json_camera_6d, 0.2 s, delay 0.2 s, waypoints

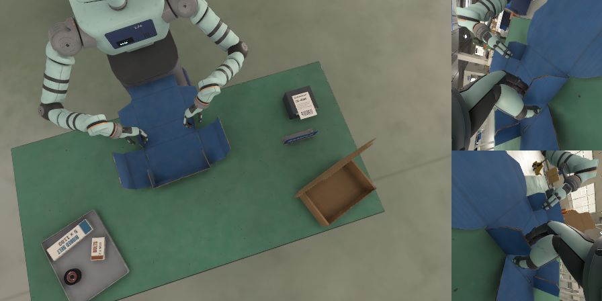R -375 -39 1241, 11 54 83, 95 -31 8, 30, tips 13 18 104, 18 61 105, 4 61 105. L -136 -123 1262, 12 54 83, 92 -37 10, 29, tips 12 -18 104, 17 -60 105, 3 -60 105. Base. Camera 1259, 0 -25 -97
{"right": {"position": [-0.375, -0.039, 1.241], "rotation": [-0.297, -0.782, 0.549, 0.949, -0.307, 0.077], "gripper": 0.030, "thumb": [0.013, 0.018, 0.104], "index": [0.018, 0.061, 0.105], "middle": [0.004, 0.061, 0.105]}, "left": {"position": [-0.136, -0.123, 1.262], "rotation": [-0.360, -0.758, 0.543, 0.924, -0.368, 0.099], "gripper": 0.029, "thumb": [0.012, -0.018, 0.104], "index": [0.017, -0.060, 0.105], "middle": [0.003, -0.060, 0.105]}, "base": [0.000, 0.000, 0.000]}

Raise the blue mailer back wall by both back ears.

{"right": {"position": [-0.375, -0.039, 1.239], "rotation": [-0.291, -0.788, 0.542, 0.950, -0.304, 0.067], "gripper": 0.021, "thumb": [0.013, 0.023, 0.104], "index": [0.018, 0.056, 0.105], "middle": [0.004, 0.056, 0.105]}, "left": {"position": [-0.136, -0.124, 1.261], "rotation": [-0.369, -0.760, 0.535, 0.922, -0.373, 0.105], "gripper": 0.021, "thumb": [0.012, -0.024, 0.104], "index": [0.017, -0.056, 0.105], "middle": [0.003, -0.056, 0.105]}, "base": [0.000, 0.000, 0.000]}
